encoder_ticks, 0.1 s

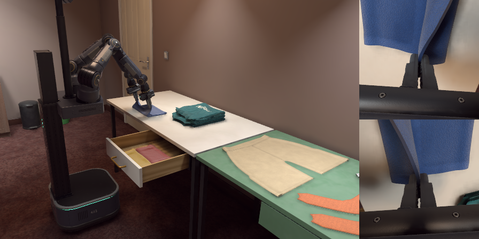R joints -43 72 -54 99 -109 -27 44, 533 -128 862, 28 0 -96, 96 1 28, 3. L joints -34 63 -33 99 22 15 -93, 528 104 860, 27 0 -96, -96 -2 -27, 3. Torso joints 592. Base. Camera -422 -1982 1491, 52 78 -33, 84 -55 2
1554,2872,1435,3180,808,1736,2552,3,1664,2761,1672,3171,2293,2215,994,3,592,0,0,2048

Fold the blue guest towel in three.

1575,2932,1379,3063,707,1602,2683,4,1689,2801,1655,3054,2283,2353,1005,3,591,0,0,2048
